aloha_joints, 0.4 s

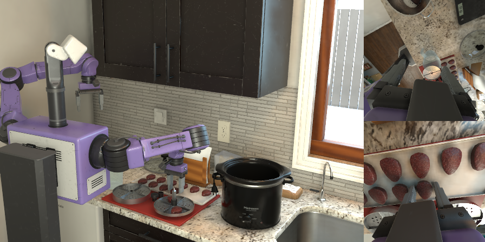R joints 101 46 59 96 -62 -78 73, 522 -232 942, 0 0 -100, -7 -100 0, 48. L joints 142 41 60 93 87 119 -126, 481 202 1276, 0 0 -100, 77 -64 0, 94. Torso joints 838. Base. Camera -1100 -1089 1780, 86 44 -27, 46 -89 1
[2.479, 0.709, 1.052, 1.624, 1.522, 2.074, -2.201, 1.00, 1.771, 0.800, 1.025, 1.676, -1.076, -1.367, 1.276, 0.51, 0.838, 0.000, 0.000, 0.000]

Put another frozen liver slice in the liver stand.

[2.479, 0.709, 1.052, 1.623, 1.522, 2.074, -2.201, 1.00, 1.769, 0.800, 1.023, 1.675, -1.078, -1.364, 1.274, 0.35, 0.838, 0.000, 0.000, 0.000]
